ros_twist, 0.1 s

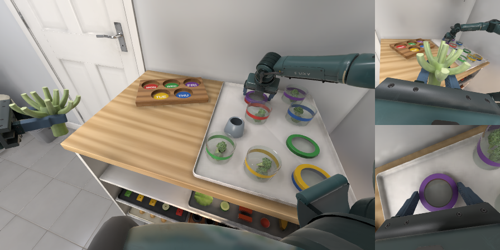R 558 -540 875, 37 -38 -85, -73 -69 -1, 94. L 486 143 1028, 26 -94 -20, -96 -26 -1, 33. Base. Head -21 43. Camera 106 -30 1264, 68 -27 -68, -37 -93 0

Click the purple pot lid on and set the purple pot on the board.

right_twist: {linear: {x: -0.048, y: -0.052, z: 0.119}, angular: {x: -0.08, y: -0.06, z: -0.46}}
right_gripper: {position: 0.082}
left_twist: {linear: {x: 0.000, y: 0.000, z: 0.000}, angular: {x: 0.00, y: 0.00, z: 0.00}}
left_gripper: {position: 0.020}
cmd_vel: {linear: {x: 0.000, y: 0.000}, angular: {z: 0.00}}
head: {pan: 0.00, tilt: 0.00}
